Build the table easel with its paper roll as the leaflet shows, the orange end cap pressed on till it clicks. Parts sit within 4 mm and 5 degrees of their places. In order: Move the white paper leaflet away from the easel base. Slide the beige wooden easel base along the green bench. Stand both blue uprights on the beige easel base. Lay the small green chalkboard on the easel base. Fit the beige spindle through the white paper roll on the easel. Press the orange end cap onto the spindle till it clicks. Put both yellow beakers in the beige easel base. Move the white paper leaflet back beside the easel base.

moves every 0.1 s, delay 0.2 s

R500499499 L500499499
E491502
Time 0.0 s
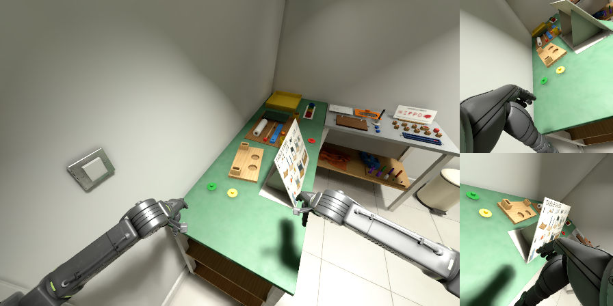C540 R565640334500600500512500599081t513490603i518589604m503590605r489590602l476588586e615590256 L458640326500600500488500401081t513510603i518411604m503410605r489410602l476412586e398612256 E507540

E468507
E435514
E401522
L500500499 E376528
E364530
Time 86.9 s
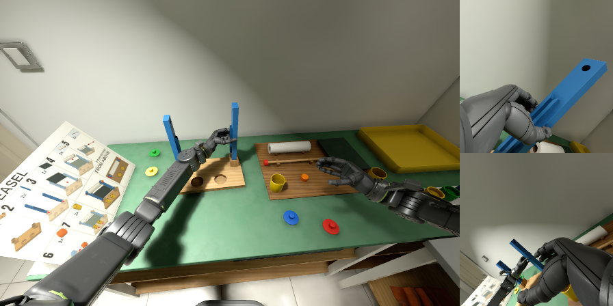C545 R570598326400500502502500600062t513502604i518577606m503577606r490577602l477577591e629559242 L504613384599500513513509401030t515484605i517440606m503441605r490442602l477443592e439610286 E500545

L500515498
hold
hold
hold
hold
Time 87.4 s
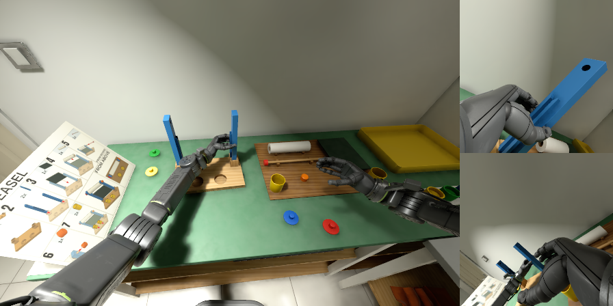C545 R570598326400500502502500600062t513502604i518577606m503577606r490577602l477577591e629560242 L504620384599500513513509401030t515484605i517440606m503441605r490442602l477443592e444611285 E500545

Lt500481496i500509498m500506498r500502499
Lt500493499i500503499m500502499r500501500
Lt500501500i500499500m500499500r500499500l500499500
Lt500501500i500499500m500499500r500499500l500498500
Lt499502500i500498500m500498500r500498500l500497500
Lt499502500i500498500m500498500r500497500l500497500
Lt499505500i500494500m500495500r500494500l500493500
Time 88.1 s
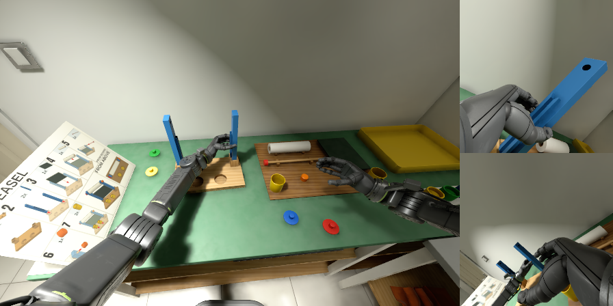C545 R570598326400500502502500600062t513502604i518577606m503577606r490577602l477577591e629560242 L504620384599500513513509401034t516485605i517439606m504440606r490441602l477442592e444611286 E500545

Lt498508500i500490500m500490500r500489500l500486500
Lt498512500i500487500m500486500r500487500l500485500
Lt498509499i500490499r500488500l500489499
hold
Lt499501500l500497499
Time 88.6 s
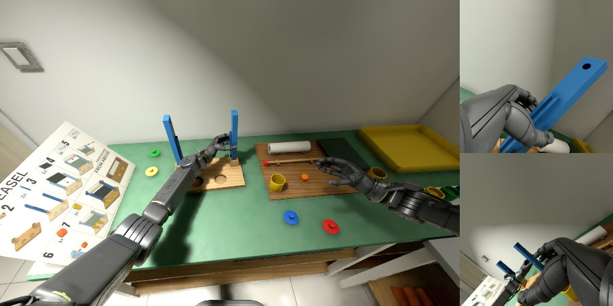C545 R570598326400500502502500600062t513502604i518577606m503577606r490577602l477577591e629560242 L504621384599500513513509401051t514493605i517428606m503430606r490430602l477428592e444611285 E500545

Lt499500500
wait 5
L497499498
L485499497
L472498493
L464494482e463510482
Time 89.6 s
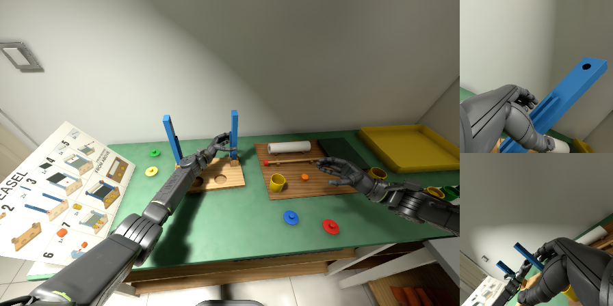C545 R570598326400500502502500600062t513502604i518577606m503577606r490577602l477577591e629560242 L504621384599500513513509401062t513498604i517423605m503424606r490423602l477422590e444611285 E500545

L463490467e451514470
L471485452e443515460
L479481440e440510455
L483478434e439503454
L482477432e440495455
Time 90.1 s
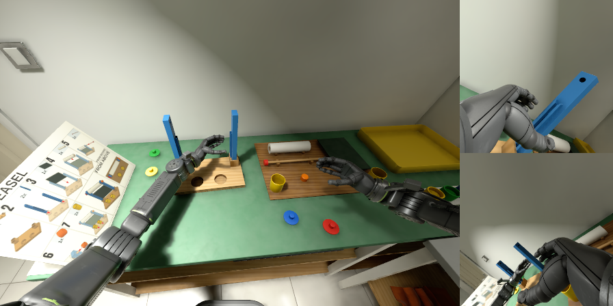C545 R570598326400500502502500600062t513502604i518577606m503577606r490577602l477577591e629559242 L492618376599501514513509401062t513498604i517423605m503424606r490423602l477422590e429615277 E500545

L474477436500502499500
L464478443499503499500
L452480452498505499500
L444481461498505499500
L439483467497506499500
